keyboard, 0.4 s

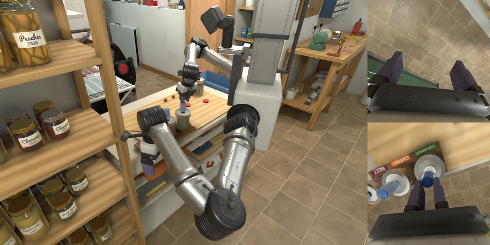R 5 534 1027, -16 96 23, 83 0 56, 19. L -96 533 557, 0 100 0, 32 0 95, 94. Base. Camera 756, 0 56 83, 100 0 0

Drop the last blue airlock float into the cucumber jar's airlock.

R> f8 z12
